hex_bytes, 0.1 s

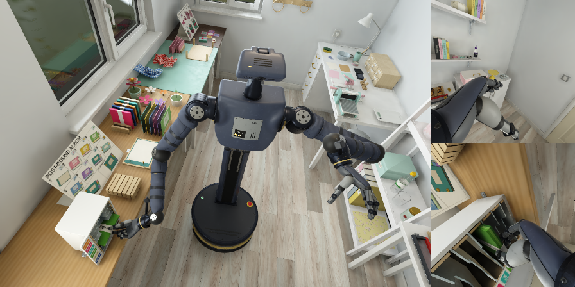R -412 1157 472, -91 -25 -34, -29 96 4, 10, tips 15 34 124, 24 60 125, 7 58 125, -10 42 56, -22 42 51. L 482 667 366, -31 58 -75, -84 20 50, 96, tips 15 12 123, 21 -106 124, 4 -106 125, -13 -107 122, -28 -104 102. Base. Camera 1263, 6 74 68, 100 -8 0

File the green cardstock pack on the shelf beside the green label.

81981482F800800800FFF800800800800800800800800800800800800800800800800800800800800800000800800800800800800800800800800800800800800800800800800
